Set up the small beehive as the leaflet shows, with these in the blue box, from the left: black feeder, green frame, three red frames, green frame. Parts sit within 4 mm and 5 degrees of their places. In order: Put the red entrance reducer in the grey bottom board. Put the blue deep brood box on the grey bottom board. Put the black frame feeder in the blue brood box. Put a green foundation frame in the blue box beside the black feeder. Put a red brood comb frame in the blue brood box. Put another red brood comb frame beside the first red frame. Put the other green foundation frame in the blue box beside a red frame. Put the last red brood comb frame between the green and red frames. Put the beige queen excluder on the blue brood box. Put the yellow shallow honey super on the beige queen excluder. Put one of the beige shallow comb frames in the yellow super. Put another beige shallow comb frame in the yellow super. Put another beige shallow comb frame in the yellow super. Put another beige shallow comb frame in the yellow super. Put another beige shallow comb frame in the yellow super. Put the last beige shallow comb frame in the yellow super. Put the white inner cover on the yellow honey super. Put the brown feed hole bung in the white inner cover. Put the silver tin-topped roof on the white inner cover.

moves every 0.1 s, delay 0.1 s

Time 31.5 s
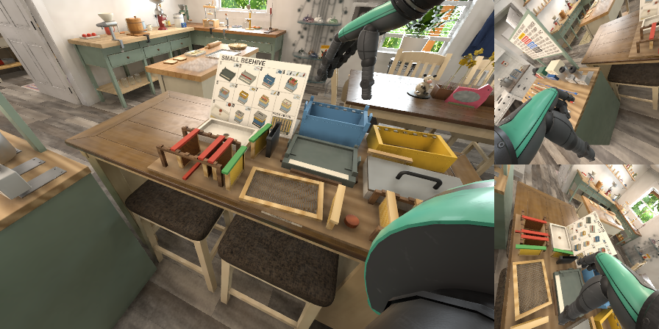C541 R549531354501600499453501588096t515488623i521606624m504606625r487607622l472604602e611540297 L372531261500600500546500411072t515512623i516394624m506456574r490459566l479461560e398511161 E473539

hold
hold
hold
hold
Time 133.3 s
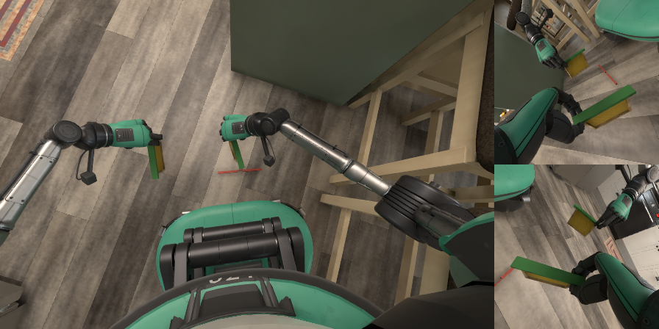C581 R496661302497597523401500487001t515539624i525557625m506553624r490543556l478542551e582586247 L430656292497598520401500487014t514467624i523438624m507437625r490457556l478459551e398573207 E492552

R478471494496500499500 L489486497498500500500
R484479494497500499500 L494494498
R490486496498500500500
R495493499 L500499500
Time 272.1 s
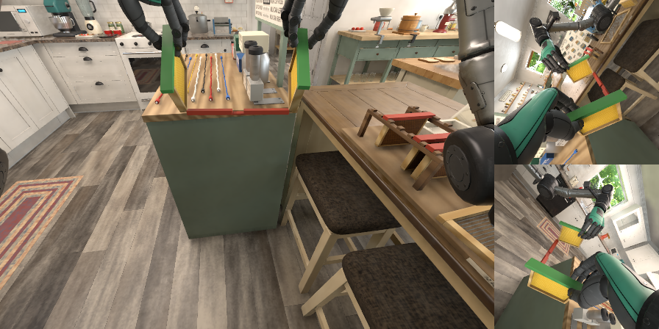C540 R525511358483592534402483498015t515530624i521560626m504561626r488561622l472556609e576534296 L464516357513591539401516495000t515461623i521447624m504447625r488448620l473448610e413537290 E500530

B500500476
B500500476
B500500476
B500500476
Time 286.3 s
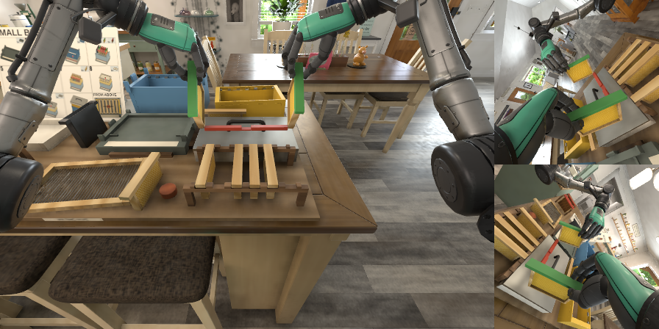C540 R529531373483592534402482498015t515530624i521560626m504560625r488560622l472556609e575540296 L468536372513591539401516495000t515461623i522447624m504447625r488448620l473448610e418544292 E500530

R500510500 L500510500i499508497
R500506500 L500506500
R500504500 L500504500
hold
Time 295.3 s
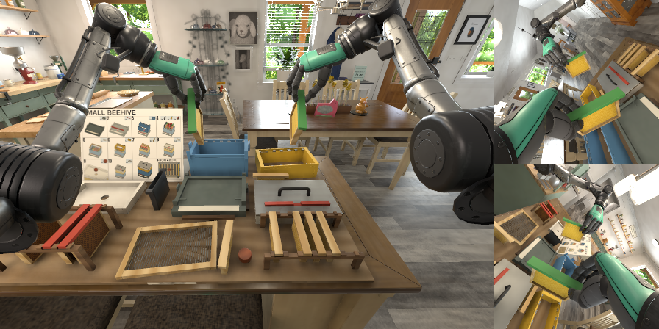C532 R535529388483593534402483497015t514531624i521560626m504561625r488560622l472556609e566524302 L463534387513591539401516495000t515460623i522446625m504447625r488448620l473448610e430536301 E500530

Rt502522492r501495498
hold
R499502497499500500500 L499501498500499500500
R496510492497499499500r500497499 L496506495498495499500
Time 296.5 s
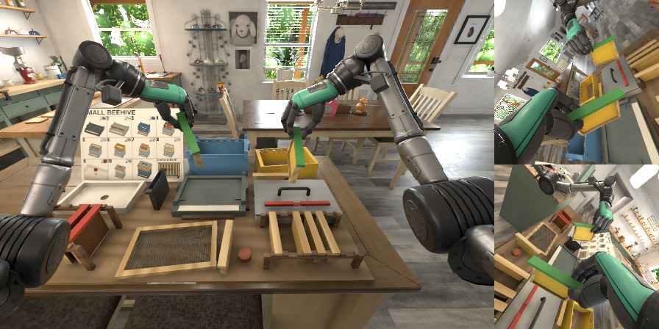C532 R532552369487599511401487498014t515531624i521560626m504560625r488560622l472556609e574554299 L457549375510594531412523458000t515460623i522446625m504447625r488448620l473448610e417565291 E500530

R495533475489499498500e516520489 L493521483495486496500
R495532475489498499500e515518489 L492520483495486496500
R495531475490498499500t500521492i499485494e514517489 L491521483494485496500
R495529476490498499500e510517489 L491521484494485496500
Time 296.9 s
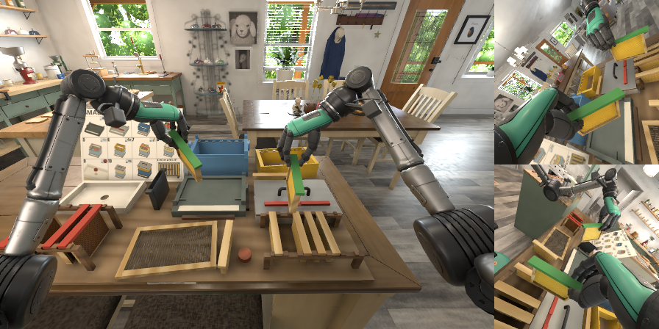C532 R530566358490599496401490497014t515531624i521560626m504560625r488560622l472556609e581562294 L453558368510596527425525439000t515460623i522446625m504447625r488448620l473448610e412576282 E500530

R495526480492499499500e505515491 L492520484495486496500
R497519486494499499500e505510493 L492521483495486496500
R499510491496499500500e505503496 L492521483495486496500
R499504496498500500500 L492521484494486496500
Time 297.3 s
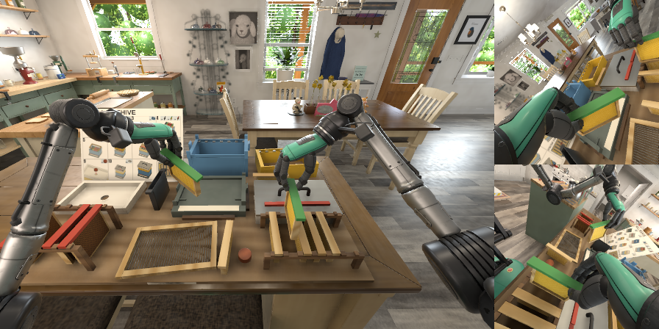C532 R529576350492599485400491496015t515530624i521560626m504560625r488560622l472556609e584567291 L450568360511597522442524422000t515460623i522446625m504447625r488448620l473448610e410585273 E500530

L491520484495485496500
R500500500 L491522483495485496500
L491521483495485496500
L492520484494486496500
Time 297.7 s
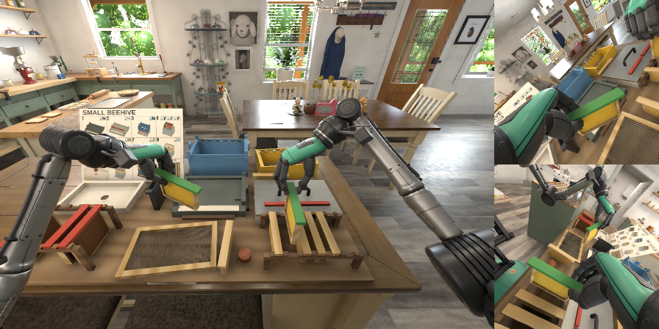C532 R528577349492598484400491497015t515530624i521560626m504560625r488560622l472556609e584567291 L446577353513598517463521410000t515460623i522446625m504447625r488448620l473448610e409591262 E500530

L492520484494486496500
L492521484495486496500
L492521484495485496500
L491521483494485496500
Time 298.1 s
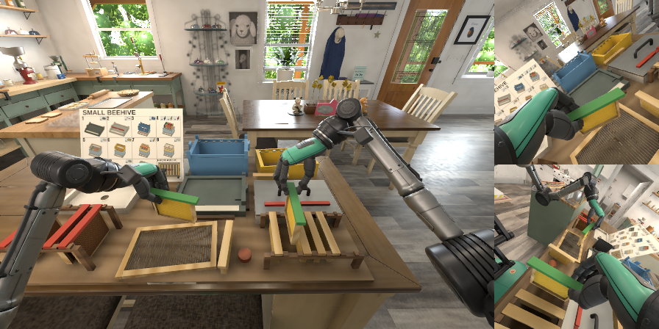C532 R528577349492598484400491497015t515530624i521560626m504560625r488560622l472556609e584567291 L443587346516598513485516402000t515460623i522446625m504447625r488448620l473448610e409597252 E500530

L491521483494486496500
L493520485495487496500
L494517488496489497500
L496515493497494499500i498514493r500497501
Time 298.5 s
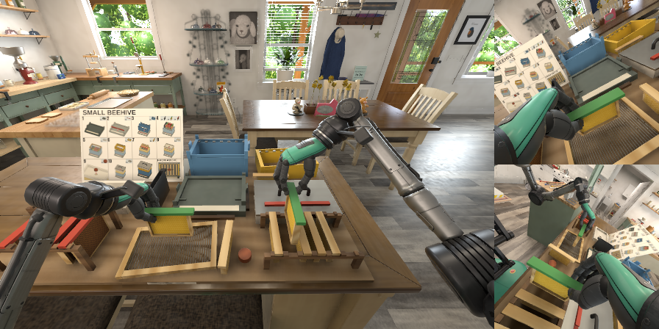C532 R528577349492598484400491497015t515530624i521560626m504560625r488560622l472556609e584567291 L440595339520597510506509401000t515460623i522446625m504447625r488448620l473448610e411601243 E500530

L499511497499498500500
L500506499
hold
hold
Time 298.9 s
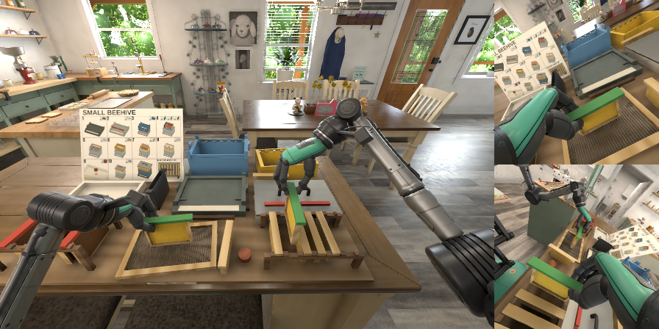C532 R528577349492598485400491497015t515530624i521560626m504560625r488560622l472556609e584567291 L439599338521597509510507401000t515460623i521446624m504447625r488448620l473448610e412601241 E500530

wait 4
L499499500
hold
hold
R498505501500499500500 L501503500
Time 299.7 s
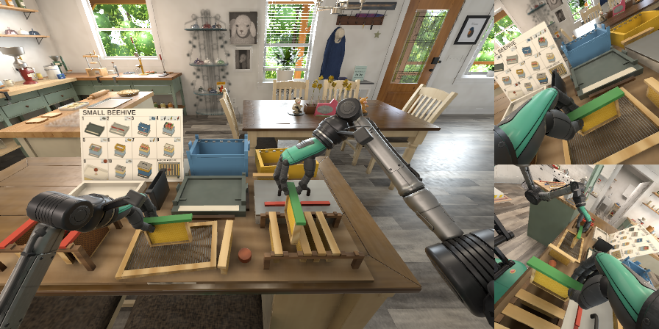C532 R528577349492598485400491497015t515530624i521560626m504560625r488560622l472556609e584567291 L439599338520597509510507401000t515460623i521446624m504447625r488448620l473448610e412601241 E500530

R497511502500498499500 L501507501501500500500
R497516501 L501508501501500501500
R498519500 L501506501501500501500
R499521499 L501503500
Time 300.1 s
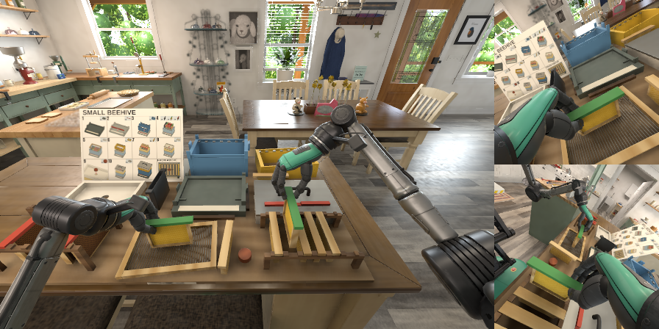C532 R527584350493599484400492495015t515530624i521560625m504560625r488560622l472556609e583569291 L439602338520598510510508401000t515460623i521446624m504447625r488448620l473448610e412602239 E500530

R500522500
R500522500
R500521500
R500517500 L499500500
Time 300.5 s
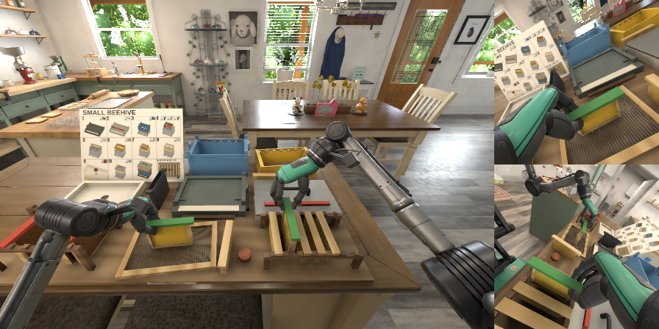C532 R527593350493599484400492495015t515530624i521560625m504560625r488560622l472556609e583573289 L439603338519598510510509401000t515460623i521446624m504447625r488448620l473448610e412602239 E500530

R500512499
hold
R500501500
hold
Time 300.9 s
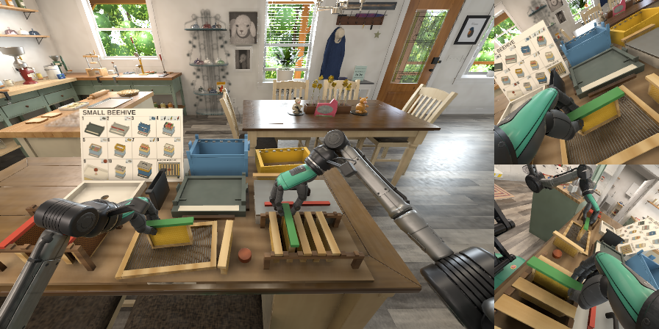C532 R527597350493599484400492495015t515530624i521560625m504560625r488560622l472556609e583574288 L439603338519598510510509401000t515460623i521446624m504447625r488448620l473448610e412602239 E500530

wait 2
Lm501509495
R500500499
R500502499
R501503500
R501503500
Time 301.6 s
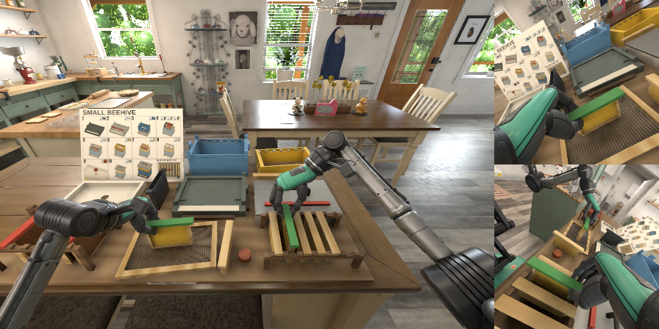C532 R527597350493599484400492495015t515530624i521560625m504560625r488560622l472556609e583574288 L439603338519598510510509401000t515460623i521446624m504447625r488448620l473448610e412602239 E500530

hold
R500500499500499500500
hold
hold
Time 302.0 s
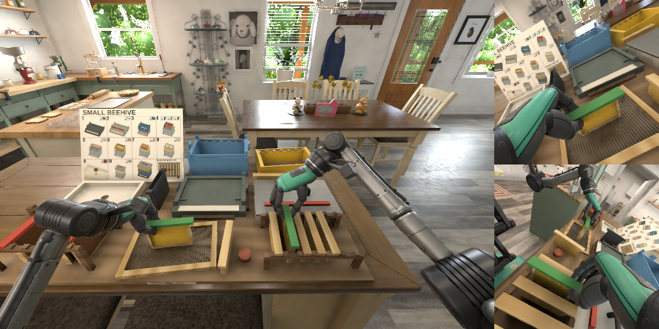C532 R527598350493599484401492494015t515530624i521560625m504560625r488560622l472556609e583575288 L439603338519598510510509401000t515460623i521446624m504447625r488448620l473448610e412602239 E500530

hold
R500500500 L501500500
L501501500
L500502500
L500503500
L500502500
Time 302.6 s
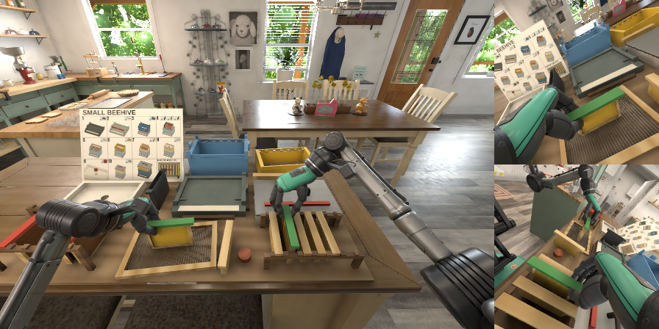C532 R527598350493599484401492494015t515530624i521560625m504560625r488560622l472556609e583575288 L439604338519598510510509401000t515460623i521446624m504447625r488448620l473448610e412602238 E500530

hold
L500500500
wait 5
Rt501519494i499488495m500497499 Lt502483494i499512496m501508496r499497502
Rt500515496i499490497m500498500 Lt501489496i500509497m501506497r499496502
Rt500512497i499492497m500499500r500498499 Lt501492498i500507498
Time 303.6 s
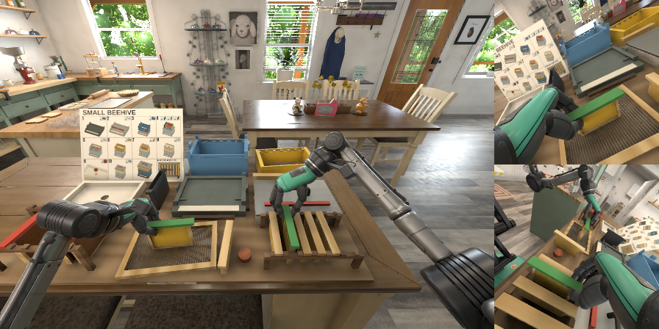C532 R527598350493599484401492494015t515530624i520560625m504560625r488560622l472556609e583575288 L439604339519598510510509401000t515461623i521446625m505447625r487446621l473448610e412602238 E500530

Rt500510498i500493498 Lt501494498i500505498m500504498r500499500
Rt499509498i500494498m500499500 L500500500t500495498i499504498r501502499
Rt499508498r500499500 Lt500495499i499503499m499503499
Rt499508498i500495499 Lt500496499i500502499m499502499r500501500
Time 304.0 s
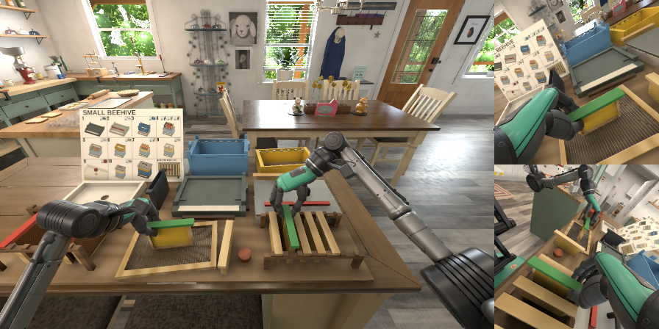C532 R527598350493599484401492494016t515529625i521560626m504561626r488560622l472556609e583575288 L439604339520598510510509401001t515462624i521446624m504447624r488445621l473448610e412602238 E500530

Rt499507499 Lt500497499i500501500m500501500
Ri500495499
Rt500504499i500497499 Lt500498500i500501500
Rt500502500i500499500m500499500r500499500 Lt500499500i500501500m500501500
Rt500500499i500501500m500501500r500501500l500501500 Lt500501500i500500499m499500499r500499500l500499500
Rt500499500i500502500m500502500r500502500l500502500 Lt500501500i500499500m499499500r500498500l500498500
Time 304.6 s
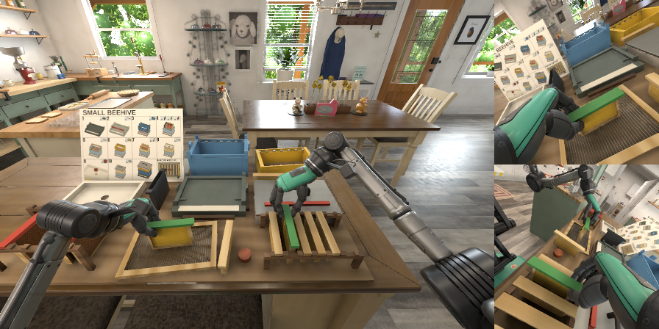C532 R527598350493599484401492494018t515528625i521561626m504561626r488560622l472556609e583575288 L439604339519598510510509401002t515464624i521446625m504447625r487445621l473448610e412602238 E500530

Rt500498500i500502500m500503500r500503500l500503500 Lt500502500i500498500m500497500r500497500l500497500
Rt500497500i500503500m500503500r500503500l500503500 Lt500502500i500497500m500497500r500497500l500497500
Rt500496500i500504500m500504500r500504500l500504500 Lt500503500i500497500m500496500r500497500l500497500
Rt500499499m500504499r500505500l500508500 Lt500502500i500497500m500495500r500497500l500495500
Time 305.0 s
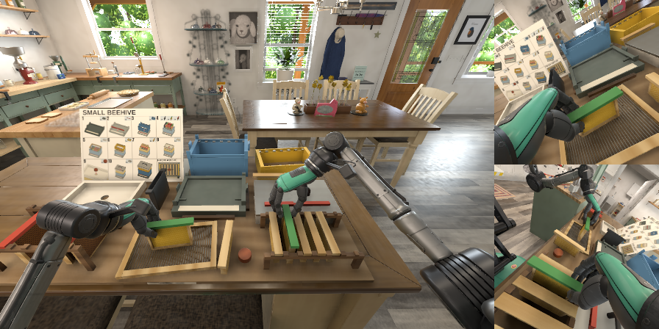C532 R527598350493599484401492494024t515526625i521565626m504565626r488564622l472560609e583575288 L439604338519598510510509401007t515466624i521443625m504444625r487441621l473445609e412602238 E500530

Rt500501499i500502499m500502499r500503500l500508500 Li500497501r500497500l499492500
Rl500507500 Ll500494500
Rt500501500 Ll500496500
Li500499500
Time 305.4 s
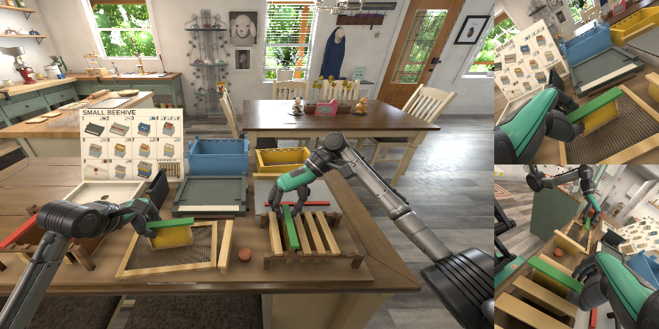C532 R527598350493599484401492494025t515526624i521566625m504567625r488567622l472569609e583575288 L439604339519598510510509401012t515467624i521440625m504440625r487439622l473437609e412602238 E500530

hold
Rt500501500
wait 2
Rt500496500i500504500m500504500r500504499l501504500 Lt500503500i500497500m500496500r500497500l500496500
Rt500493500i500507500m500507500r500507499l501507500 Lt500509500i500491500m500490500r500491500l500491500
Rm500506500 Lt500514500i500486500m500485500r500486500l500486500
Rr500504500 Lt500515500i500485500m500486500r501486500l500487500
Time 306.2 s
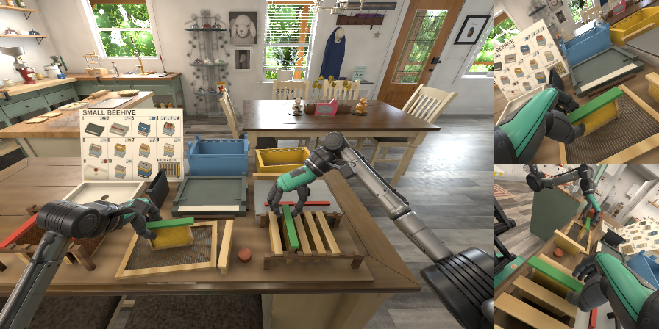C532 R527598350493599484401492494036t515522624i521572625m504572625r488573621l473575609e583575288 L439604339519598510510509401028t515475624i521431625m504431625r487431622l473429610e412602238 E500530

Li500490500l500490500
hold
hold
hold
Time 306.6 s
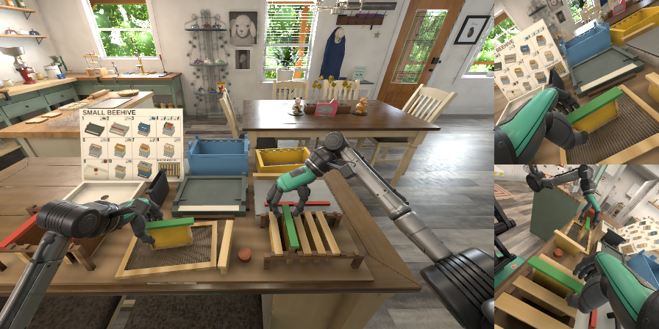C532 R527598350493599484401492494038t515520624i521573625m504573625r488574621l473576609e583575288 L439604339519598510510509401048t515485624i521422625m504422625r488422622l472419610e412602238 E500530

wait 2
R500491500 L500491500
R500482500 L500483500
R500476500 L500477500
R500474499 L500475500
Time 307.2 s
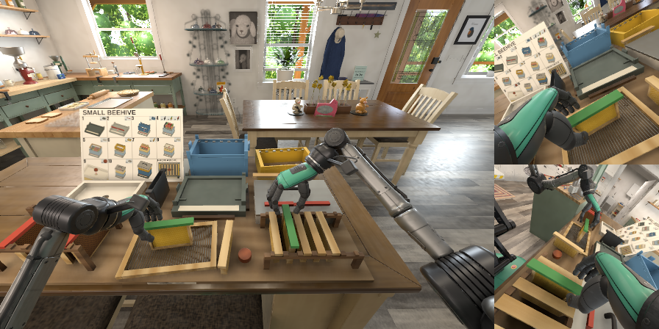C532 R527593350493599484400492494038t515520624i521573625m504573625r488574621l473576609e583572289 L439599339519598510510509401048t515485624i521422625m504422625r488422622l472419610e411601242 E500530

R500473500 L500474500
R500474500 L500474500
R500479500 L500473500
R500485500 L500475500
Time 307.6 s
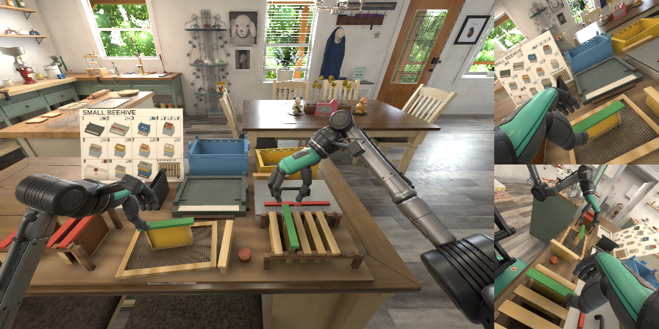C532 R527582350493599485401492494038t515520624i521573625m504573625r488574621l473576609e583568291 L439588339519598510510509401048t515485624i521422625m504422625r488422622l472419610e410598250 E500530

R500493500 L500480500
R500497500 L501486500
L501492500
hold
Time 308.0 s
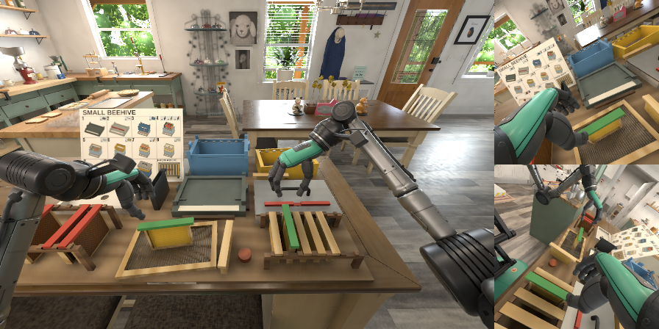C532 R527579350493599484400492494038t515520624i521573625m504573625r488574621l473576609e582568292 L439580339519598510510509401048t515485624i521422625m504422625r488422622l472419610e409596254 E500530

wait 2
Rt500499501i500502501
Rt500492502i501510502m500505501r500494498l500499500
Rt500481502i502519502m501516502r501479487l502485496
Rt501473499i502527499m502527501r502467467l506467481
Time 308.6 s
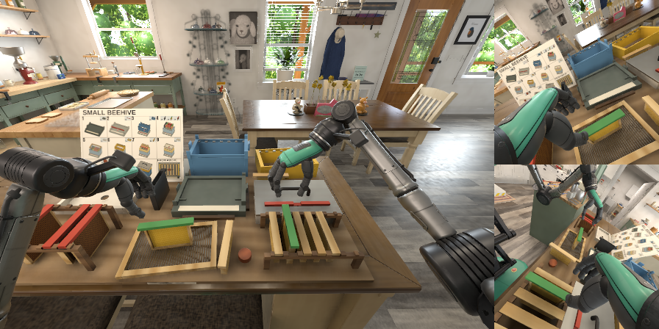C532 R527579350493599484401492494053t514512626i522583627m504579626r488566618l473572609e582568292 L439580339519598510510509401048t515485624i521422625m504422625r488422622l472419610e409596254 E500530

Rt501475497i502520498m502527499r502473451l506466463
Ri501513497m502518498r501488461l503478459
Rt500493498r501499478l501494471
Rl501500488
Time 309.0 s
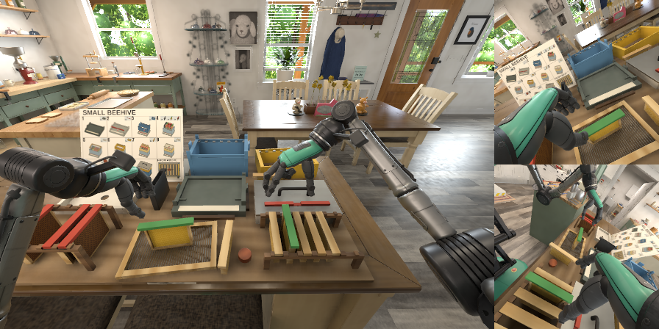C532 R527579350493599484401492494096t515488623i523604625m506605625r490540569l479538566e582568292 L439580339519598510510509401048t515485624i521422625m504422625r488422622l472419610e409596254 E500530

Rm500501500
Rr500500498l501500498
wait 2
Rl500500498 Lt500504501i500494501m500497501r500502499
Lt500513501i501487501m501489501r500517492l501510499
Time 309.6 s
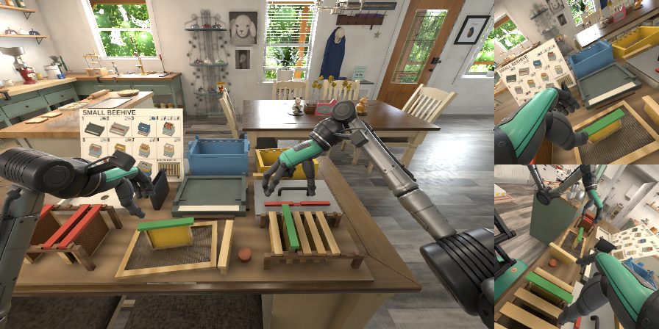C532 R527579350493599484401492494096t515488623i524605625m506606625r490540566l479538561e582568292 L439580339519598510510509401049t515485625i521421626m504422625r488422621l472419610e409596254 E500530

Lt500522500i502479500m502479501r501533474l505532488
Rl500501499 Lt500523498i502480498m502476500r502534456l507542465
Li502488498m502482499r502521457l505529456
Li501493498l502510463
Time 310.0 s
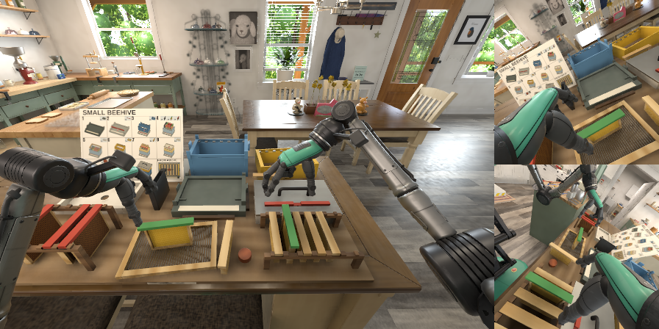C532 R527579350493599484401492494096t515488623i524605625m506606625r490540566l479539559e582568292 L439580339519598510510509401096t515510624i523398625m506397626r490459579l479461578e409596254 E500530

Lr500501491l500501484
Lr500500498l500500497
Li500499500r500500498l500500498
Ll500500498
Lr500500498
Lr500500498l500500499
hold
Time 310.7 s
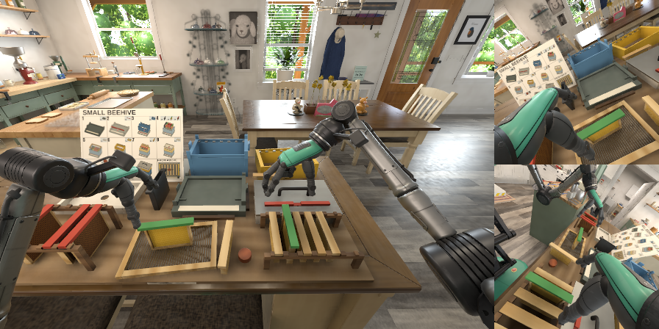C532 R527579350493599484401492494096t515488623i524605625m506606625r490540566l479539559e582568292 L439580339519598510510509401096t515512623i524394624m506394625r490460567l478461560e409596254 E500530

hold
Lr500500499
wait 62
R503501502500504500500t500510502i500494501m500495500 L503497504499500496500t500495501i500509501m500506500
R506503504501509499500t500516502i500489501m500489500 L506493508499499492500t500489501i500515501m500511500
R510504506501514498500t500516501i500489500m500488500 L510490513498499488500i500514501m500512500
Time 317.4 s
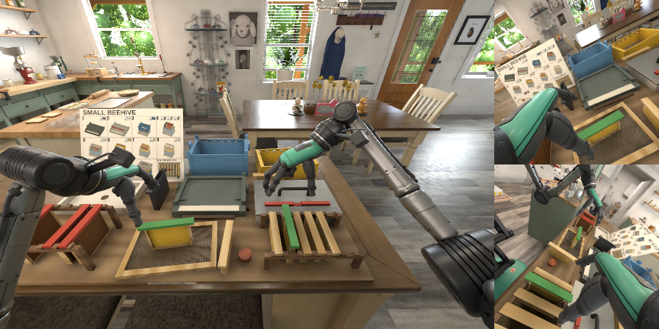C532 R529580351493599485400493500089t515496625i523598627m506601625r490540566l479539559e584568291 L441579340525596510511507401091t514507624i524403625m506399625r490460566l478461560e411596257 E500530

R512504507501517498500t500511500m500488500 L512488516497499485500t501488500i500512500m500512500
R514505508501518498500t500509499i500493499m500488500 L514486518497499483500t500488500i500512500m500512500
R513505507501518498500t500512500i500489500m500488500 L514486518497499483500t500487500i500511500m500512500
R513505508501519498500t500514500i500488500m500488500 L513487518497499483500t500487500i500512500m500512500
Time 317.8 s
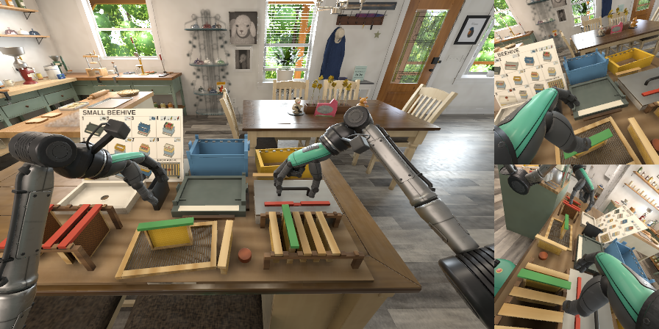C532 R534582354492599488404496527061t515510624i523587625m506586625r490540566l479539559e589571286 L447573348547588506513499401061t515492624i524418625m506414625r490460566l478461560e417595266 E500530

R513505508501519497500t500512500i500488500m500488500 L513487518497499483500t500488500i500512500m500512500
R513505508501518497500t500509500i500488500m500488500 L514487518497499483500t500490500i500505500m500512500
R513505507501518498500t500503500i500492500m500493500 L514488518497498483500t500491500i500506500m500505500
R513505508501519498500t500508498i500495499m500495498r500500499l500500499 L514488518497498483500t500498500i500503500m500505500
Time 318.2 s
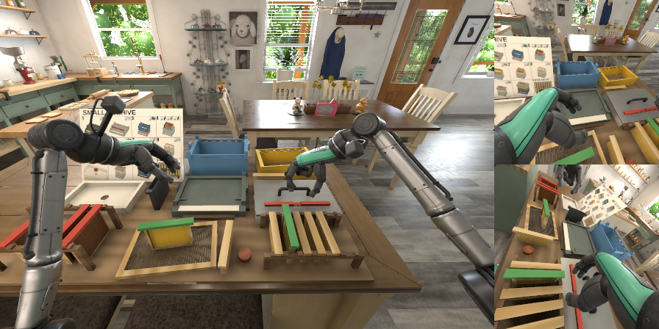C532 R540584358493599491415499553035t515522625i523572625m506572625r490540566l479539559e594573282 L454567356568573502513491401036t515479624i524428626m506428625r490460566l478461560e425593273 E500530

R513505508502519498500t500499500i500498500m500498500r500500501l500500501 L515487517497499482500t500497500e512496511
R513504508502518497500t500502500i500498500m500498500r500500501l501500500 L515487518497499483500i500502500m500502500l501500499e505495508
R512504507501518497500t501515496i499491498m500492498r500500498l500500499 L514488518497498483500t501490498i499505499m500505499r500499498l501500498e501494506
R512504508501518498500t500501500i500499500m500499500r500500499l501500500 L514488518497498483500t500499500i500501500m500501500r500499500l501500500e501495505
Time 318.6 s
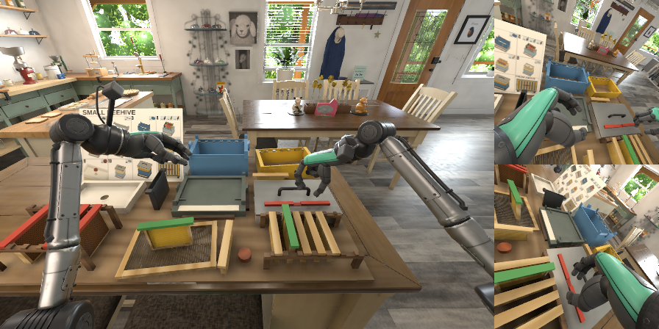C532 R545586362495600495433501574027t515527624i523569625m506568625r490540566l479539559e597574279 L461560363585553501511483402029t515476624i524432625m506431625r490460566l479461559e428590277 E500530

R513506508501518498500t500507498i500497499m500496499l500500499 L514489517497498483500t500500501i500499500e506497506
R513506508501518498500t499492502i501503501m500503501r500500501l500500501 L515488517497498483500t500503501r500500501l500500501e508497507
R513504508501519497500m500502501 L515487518497498482500m500499500e505496506
R513504508501519497500m500502501 L515488518497499483500i500499500e503496505
